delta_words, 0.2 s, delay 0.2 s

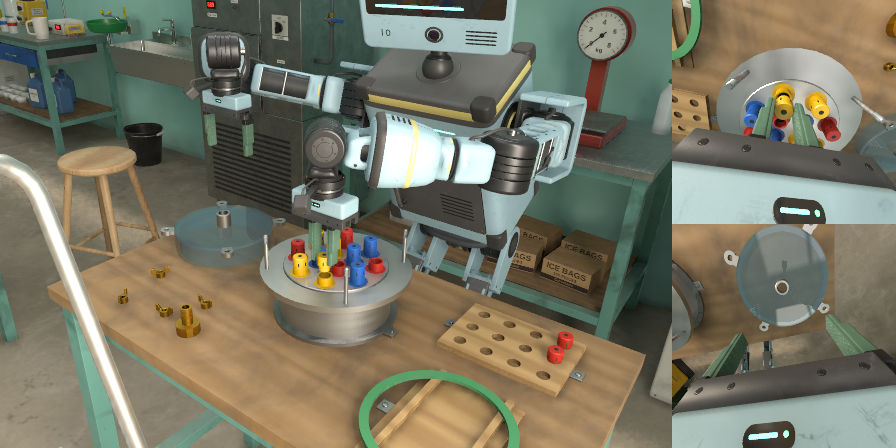R -238 426 1295, 0 100 0, -79 0 62, 110. L -14 505 920, 0 100 0, -80 0 60, 25. Base. Camera 1522, 1 43 90, 100 -1 0

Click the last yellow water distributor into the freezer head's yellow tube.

R right 0 L right 1 down 13 away 2 tipaway 0 close 10 B500500500
